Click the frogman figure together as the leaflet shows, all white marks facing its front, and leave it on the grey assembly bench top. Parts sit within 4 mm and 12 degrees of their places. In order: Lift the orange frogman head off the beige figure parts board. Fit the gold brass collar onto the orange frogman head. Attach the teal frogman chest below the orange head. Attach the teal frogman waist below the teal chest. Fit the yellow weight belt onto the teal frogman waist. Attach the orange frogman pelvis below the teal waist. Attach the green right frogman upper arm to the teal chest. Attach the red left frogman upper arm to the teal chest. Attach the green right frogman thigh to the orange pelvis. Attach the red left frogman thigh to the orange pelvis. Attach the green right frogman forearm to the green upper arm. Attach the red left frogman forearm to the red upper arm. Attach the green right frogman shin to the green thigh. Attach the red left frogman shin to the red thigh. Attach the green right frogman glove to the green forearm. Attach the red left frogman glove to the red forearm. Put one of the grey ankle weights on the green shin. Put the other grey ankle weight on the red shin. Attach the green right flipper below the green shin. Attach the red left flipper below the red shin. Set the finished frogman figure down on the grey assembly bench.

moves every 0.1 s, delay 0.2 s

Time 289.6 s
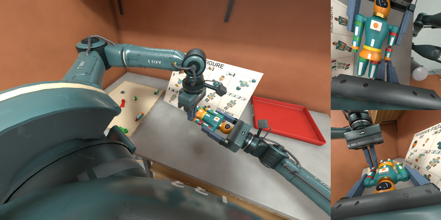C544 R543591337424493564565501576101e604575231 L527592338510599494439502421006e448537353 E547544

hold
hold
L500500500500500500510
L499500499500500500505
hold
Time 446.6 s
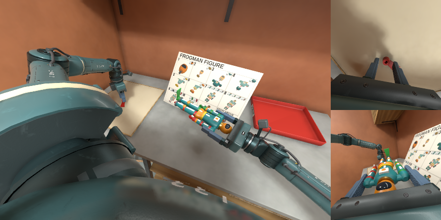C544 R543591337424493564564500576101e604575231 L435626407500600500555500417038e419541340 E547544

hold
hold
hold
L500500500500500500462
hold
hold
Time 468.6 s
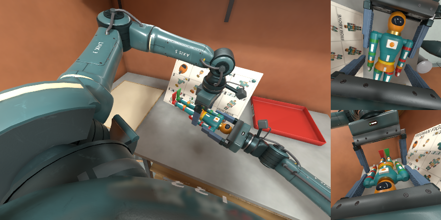C544 R543591337424493564564500576101e603575231 L538592342497600504435501424110e468522354 E547544

hold
hold
hold
L500500500500500500483
hold
hold
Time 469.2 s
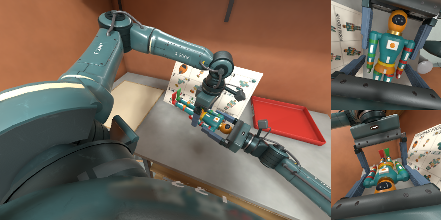C544 R543591337424493564564500577101e603575231 L538593342497600504435501424109e468522354 E547544

hold
hold
hold
hold
L500500500500500500507
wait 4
R500499499500500501510
hold
hold
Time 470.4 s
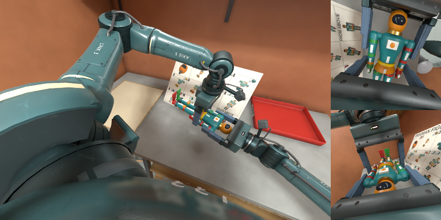C544 R543591337424493564565500576101e603575231 L538593342497600504435501424096e468522354 E547544

hold
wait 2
R501500499 L499498501
R503500497 L497498502
R509501492 L493499506
R517502485 L488500510
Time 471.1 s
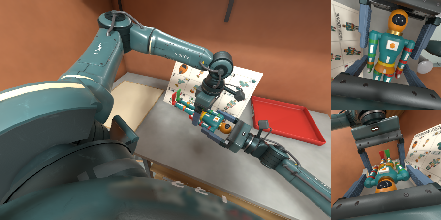C544 R543591337424493564565500576110e604575230 L538593342497600504435501424096e468523354 E547544

R524502480 L488505510
R527502477 L492513506499500499500e492503500
R527502476e514493477 L499525500498500499500
R526502477 L505535495497500498500
R520501483 L509542491497500498500
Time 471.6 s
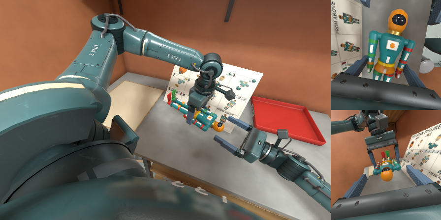C544 R554592328424493565565500576110e609574222 L533597346498600503435501424096e462524354 E547544

R512501490 L510542491498500497500
R505501495 L508538493499500498500
R502501498 L505533495499500499500
L503526498
L500520499
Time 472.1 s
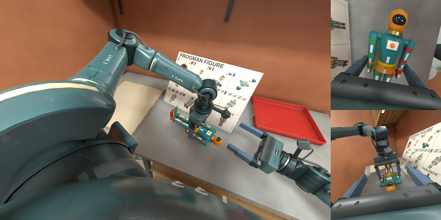C544 R562592321424493564565500576110e612572214 L538619342501600499435500424096e469533355 E547544

L499515500
L500510500
L500506500
L500502500
L500501500
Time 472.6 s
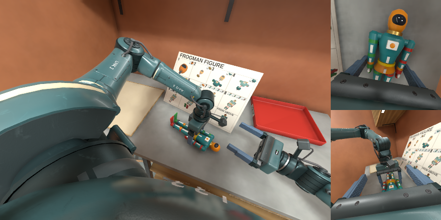C544 R562592321424493564565500576110e612572214 L538628342501600499435500424096e472538356 E547544

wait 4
R501500500
hold
hold
hold
L500501500500500500514
hold
hold
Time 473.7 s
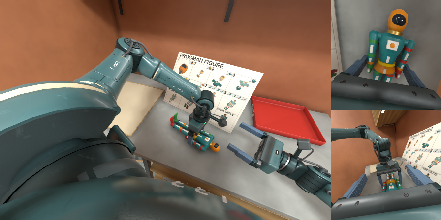C544 R562592321424493564565500576110e612572214 L538628342502600499435500424096e472538356 E547544

hold
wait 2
L500498500
L500496500e499496500
L500491500e498493500
L500484500e497489500
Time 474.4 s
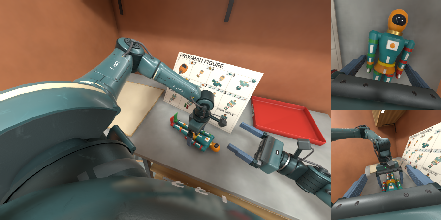C544 R562592321424493564565500576110e612572214 L538628342502600499435500424110e472538356 E547544

L500478500
L500473500
L500467500
L500461499
L500459500
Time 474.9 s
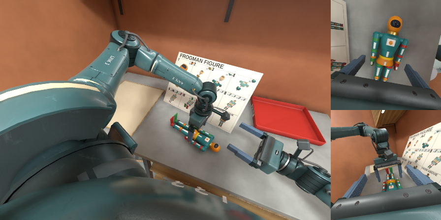C544 R562593321424493564565500576110e612572214 L538618342502600499435500424110e470534356 E547544

L500460500499500500500
L500467500
L500478500
L501489500
hold
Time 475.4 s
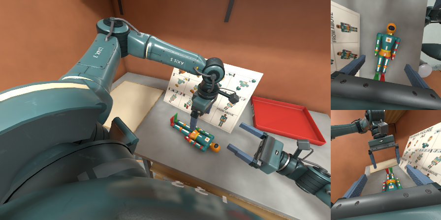C544 R562593321424493564564500576110e612572214 L538598342502600498435500424110e465526355 E547544

hold
hold
hold
hold
hold
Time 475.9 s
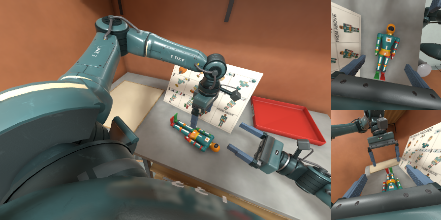C544 R562593321424493564564500576110e612572214 L538596342502600498435500424110e465525355 E547544

hold
hold
hold
hold
hold
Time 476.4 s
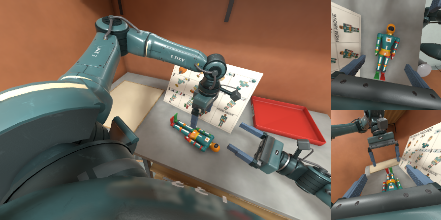C544 R562593321424493564565500576110e612572214 L538596342502600498435500424110e465525355 E547544

done
